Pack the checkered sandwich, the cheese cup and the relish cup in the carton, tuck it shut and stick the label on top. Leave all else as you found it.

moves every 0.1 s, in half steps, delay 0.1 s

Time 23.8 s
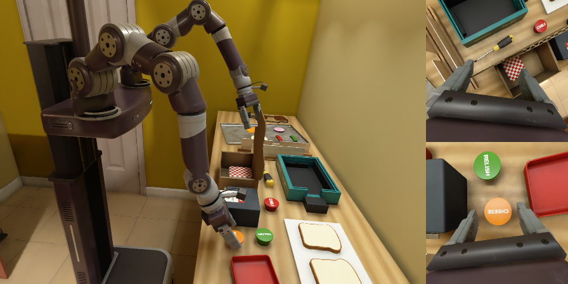C525 R523646396550587506510501400076e478527401 L549599509534589471435500424089e485492526

R504508502
R500500502
hold
R498498500498500500497
hold
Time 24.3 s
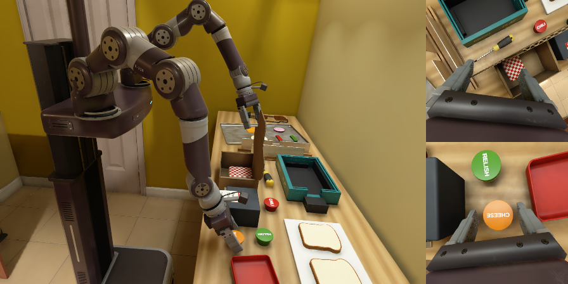C525 R525648397550587505509501400076e479531402 L549599509534589471435500424089e485492526

R498496502500500500497
R498496502500500500497
R498498502500500500497
R498498502500500500497
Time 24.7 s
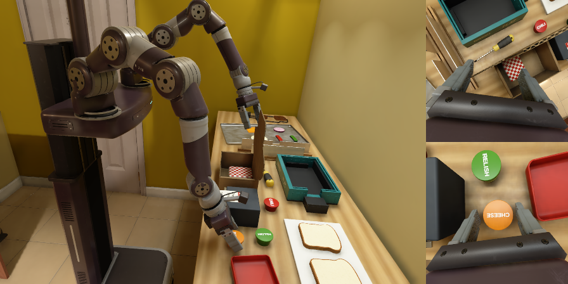C525 R525648396549587505509500400070e479531402 L549599509534589471435500424089e485492526

R498498500500500500497
R498498500500500498497
R498498502500500498497
R498498502500500500497
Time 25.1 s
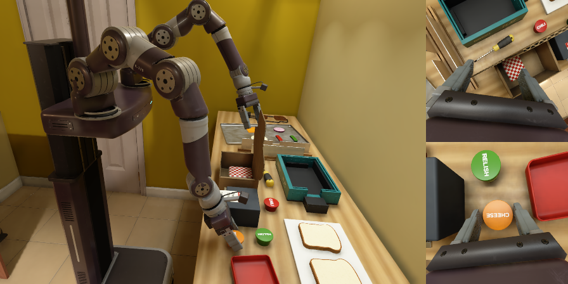C525 R525648396550587505509500400064e479531402 L549599509534589471435500424089e485492526

R498498502500500500497
R498498502500500500497
R498498500500500500497
R498498500500500500497
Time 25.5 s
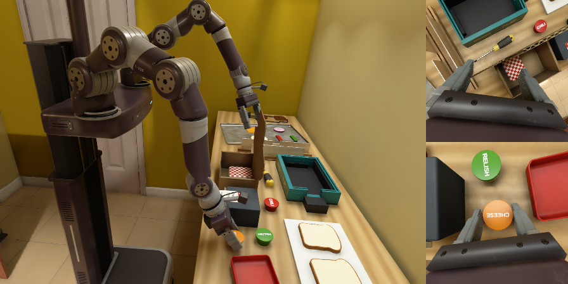C525 R525648396550587505509500400057e479531402 L549599509534589471435500424089e485492526

R498498502500500500497
R498496502500500500497
hold
R498498500500500500497
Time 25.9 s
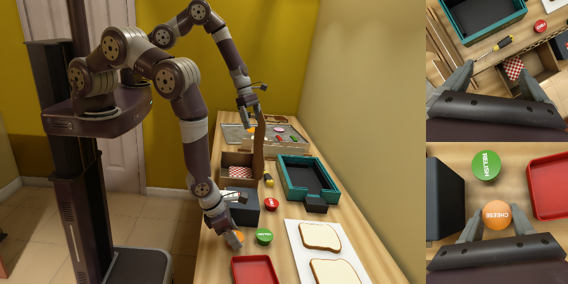C525 R525648396550587505509500400053e479531402 L549599509534589471435500424089e485492526

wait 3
R498496502
hold
hold
R498494502
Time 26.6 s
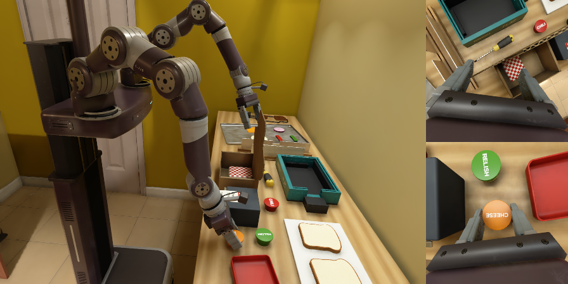C525 R524648396550587505509501400052e479531402 L549599509534589471435500424089e485492526

R498480502
R496464500
R486444500
R478428502
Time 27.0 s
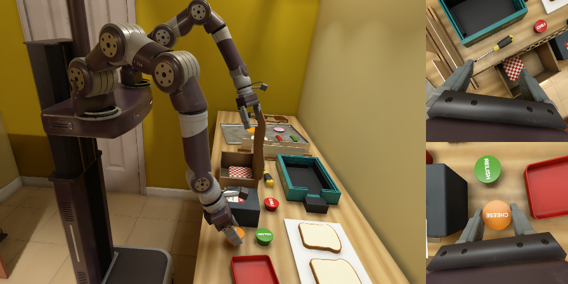C525 R524643396550587505509500400052e479527402 L549599509534589471435500424089e485492526

R470416512502502504500
R466412526506502508500
R472426556512504518500
R482446586514506526500
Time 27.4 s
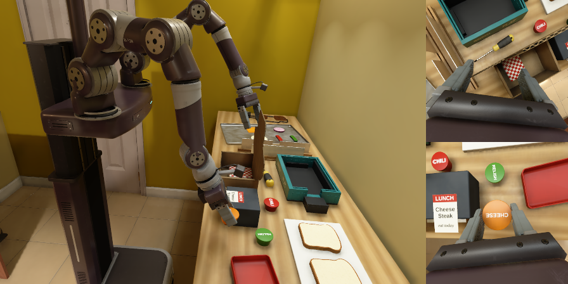C525 R518624402545589508507505400052e474506406 L549599509534589471435500424089e485492526

R488460602510506530500
R488464606502506528500
R488468604494506522500
R488470604490504516500
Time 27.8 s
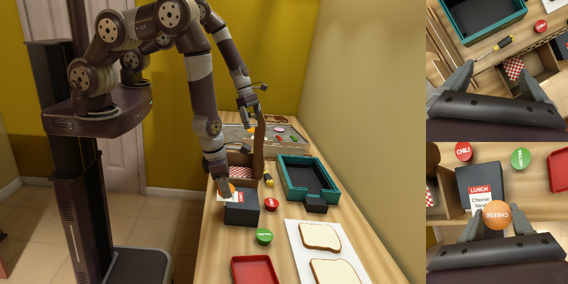C525 R516617422527596507501507400052e478495422 L549599509534589471435500424089e485492526

R490478600488502506500
R492488594488502500500
R492494588490502492500
R492498584492502486500
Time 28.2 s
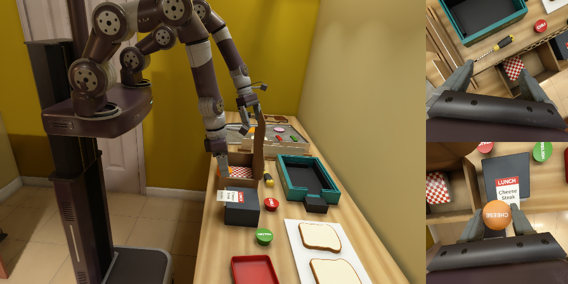C525 R515614439526597498499498400052e474494436 L549599509534589471435500424089e485492526

R492504582494502482500
R494508590500502476500
R496508592504504470500e420564530 Le502504500
R498508578508502472500e448546522
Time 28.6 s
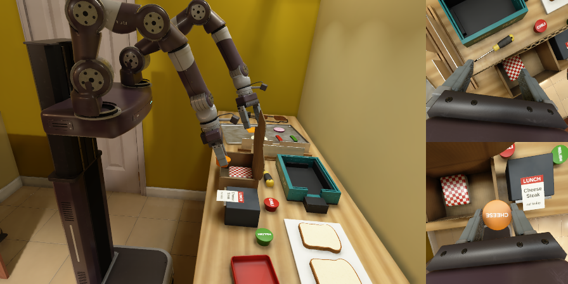C525 R515615460543590495496496400052e452506449 L549599509534589471435500424089e485492526

R498506554508502480500e478524518
R498504528506500490500e496508512
Re500502504
hold
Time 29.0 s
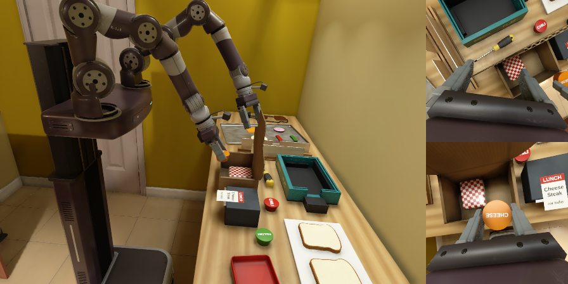C525 R515615467552586498495500400052e449509451 L549599509534589471435500424089e484493526

hold
hold
hold
R496498498
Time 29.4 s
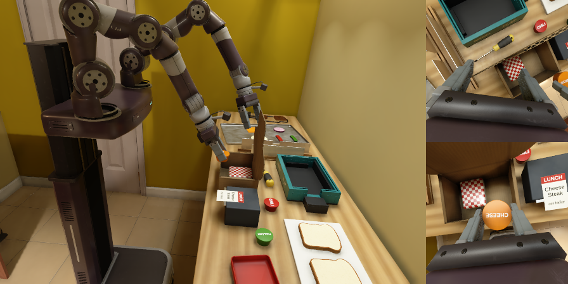C525 R515615467551586498496500400052e449509451 L549599509534589471435500424089e484493526

R496500498
R496500498
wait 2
R518502498
R544508498
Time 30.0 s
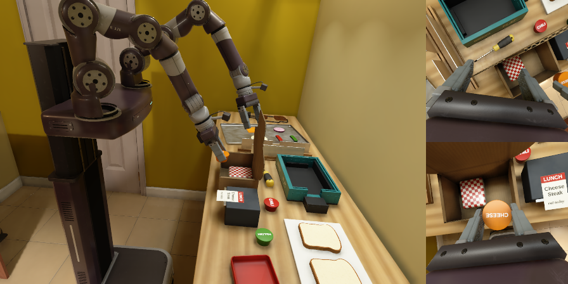C525 R515616467551586498496500400052e450510451 L549599509534589471435500424089e484493526

R574514496500502502500e574516514
R594520496e590522516
R592538496e586542512
R576556496500502500500
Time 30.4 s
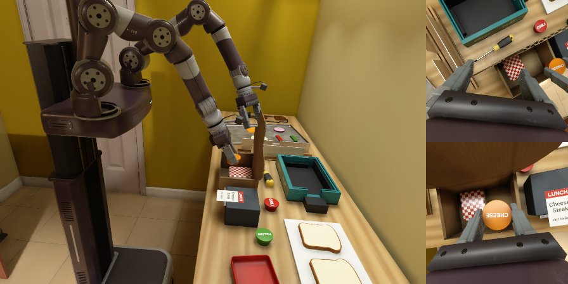C525 R531620466550587497495500400052e467515454 L549599509534589471435500424089e485492526

R548572498
R526580498
R512582500
R508574500
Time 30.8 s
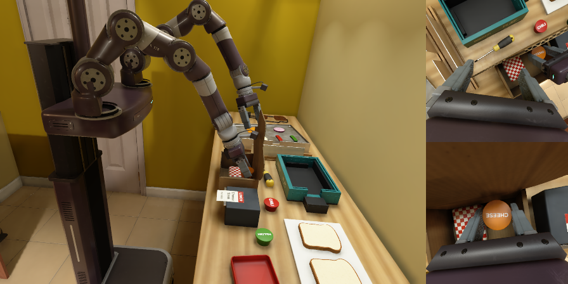C525 R541636466549587497494500400052e475531455 L549599509534589471435500424089e485492526

R504556500
R500536500
R498518500
R496508500500498500509
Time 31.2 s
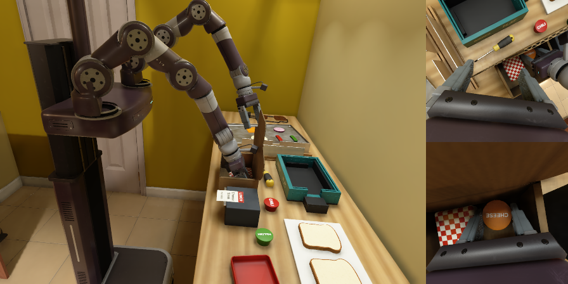C525 R542647466550587497494500400052e475540455 L549599509534589471435500424089e485492526

R498502500
hold
R498500498
R498496498
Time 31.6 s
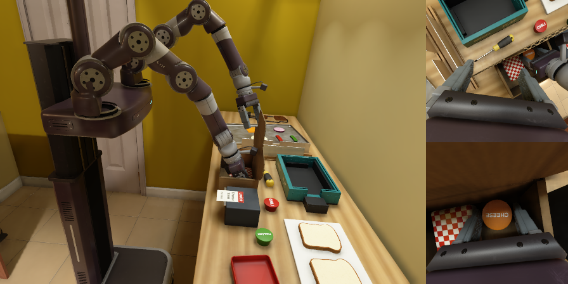C525 R542647466550587497495500400061e475540455 L549599509534589471435500424089e485492526

R498480498
R496460500
R494438500
R488424498
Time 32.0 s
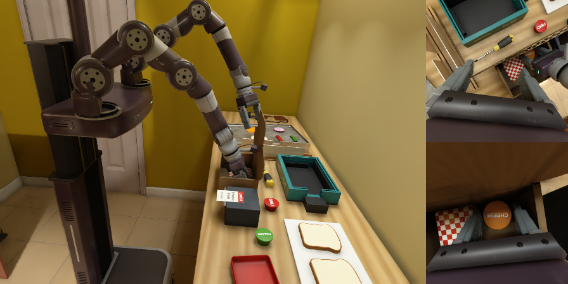C525 R542644466550587497495500400061e475537455 L549599509534589471435500424089e485492526

R482412492500502500500
R474410480502506502506
R466436448502516504500
R460468418502524506505
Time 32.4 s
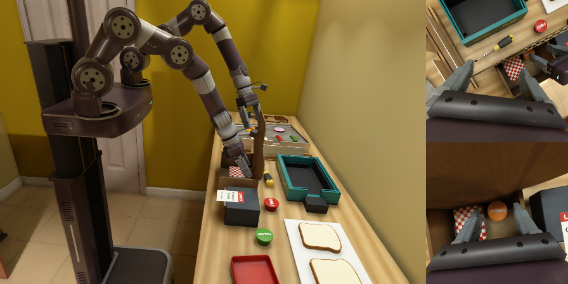C525 R538625464550587497492501400067e470517452 L549599509534589471435500424089e485492526

R460490398502528508500
R466498392502528508503
R478502390502530508500
R490502390502530510500
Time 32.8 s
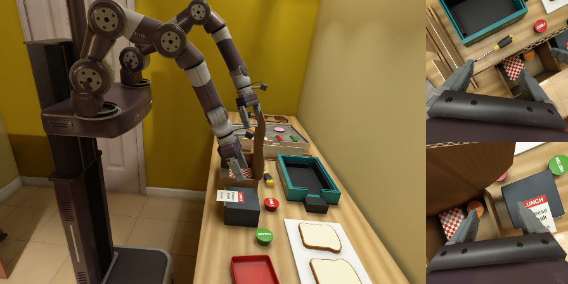C525 R532623446545589490475502403076e468513445 L549599509534589471435500424089e485492526

R506502390502530510500
R520502392502530508500
R530506396502530508500
R536510400502532508500
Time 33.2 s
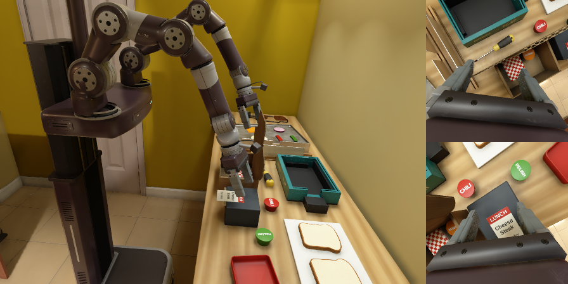C525 R533623424536592484455502411076e477510434 L549599509534589471435500424089e485492526

R536526410502532508500
R532542426502530506500
R520546452502524504500
R512540476502516502500
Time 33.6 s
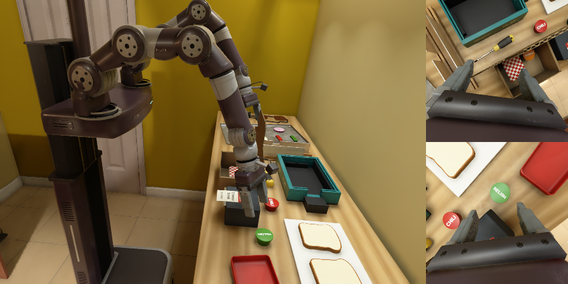C525 R541630404526594479435501424076e490518422 L549599509534589471435500424089e485492526

R504522494500508502500
R500506500
hold
hold
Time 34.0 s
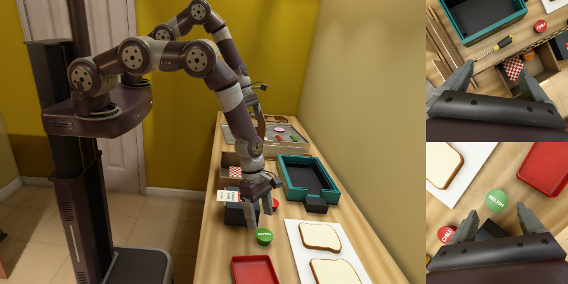C525 R542634402523595478431500427076e492521422 L549599509534589471435500424089e485492526

hold
hold
hold
R500498502
hold
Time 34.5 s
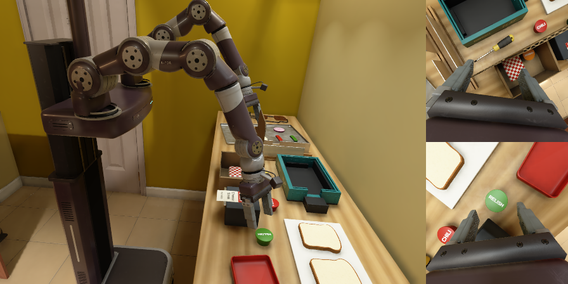C525 R543634402523595478431500427076e492521422 L549599509534589471435500424089e485492526

hold
hold
R502512496
R506526490
R508538488
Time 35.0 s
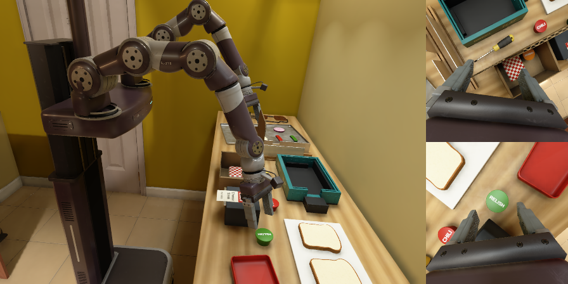C525 R543635402523595478431500427076e492522422 L549599509534589471435500424089e485492526

R510540488
R510538490
R508532492
R506524494
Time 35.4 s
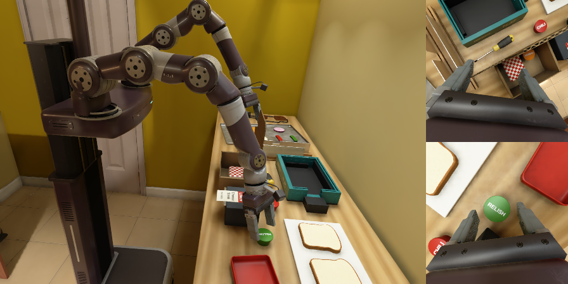C525 R546645399523595478431500427076e494533420 L549599509534589471435500424089e485492526

R502518496
R500508498
hold
hold
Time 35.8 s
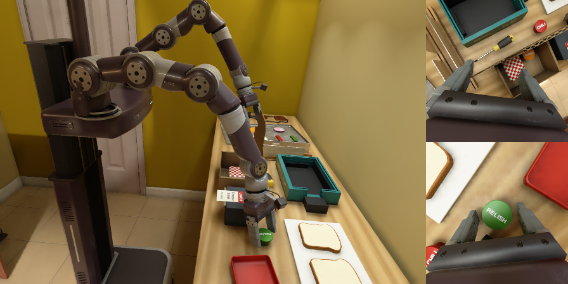C525 R547648398523595478431500427076e494537419 L549599509534589471435500424089e485492526

R498496502500500498497
hold
R498498502500500500497
R496498500
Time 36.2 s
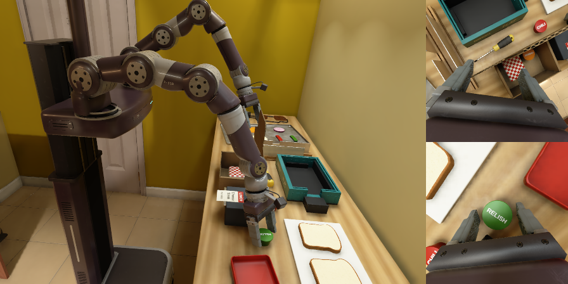C525 R547648399524595478431501427070e494536419 L549599509534589471435500424089e485492526

R496498500500500500497
hold
R498498502500500500497
hold
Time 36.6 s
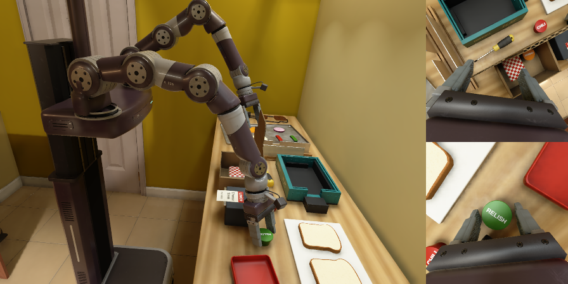C525 R547648398524595478431500428067e494536419 L549599509534589471435500424089e485492526

R498498502500500500497
hold
R496496500500500500497
hold
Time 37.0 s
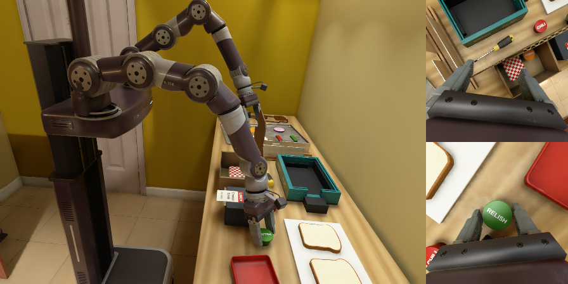C525 R547648399523595478431500427058e494536419 L549599509534589471435500424089e485492526

R498498500498500500497
R498498502
R498498502500500500497
hold
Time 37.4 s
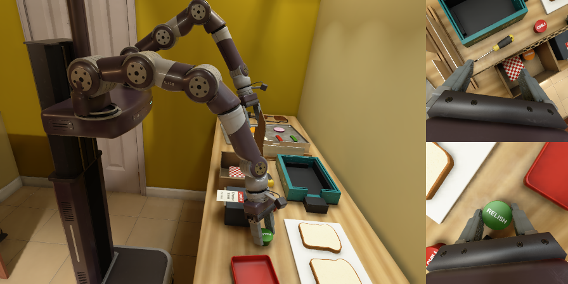C525 R547648399523595477431500427055e494536420 L549599509534589471435500424089e485492526

hold
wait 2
R496496500
R496494502
R498480502
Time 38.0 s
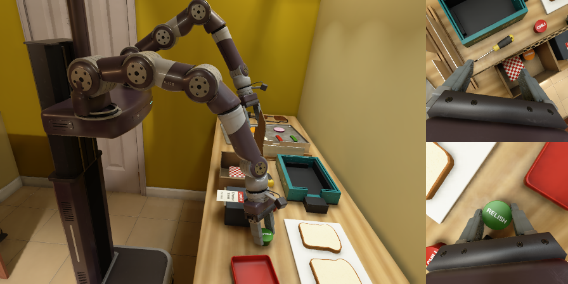C525 R547648398523595478431500427054e494536419 L549599509534589471435500424089e485492526

R498462502
R494442502
R492424504
R488408512500498500500
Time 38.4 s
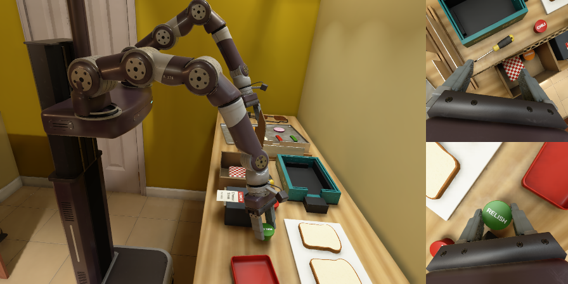C525 R547639399524595478431500427054e493526420 L549599509534589471435500424089e485492526

R484402522500494500500
R474416546500488500500
R462438570500480500500
R456464590500474502500
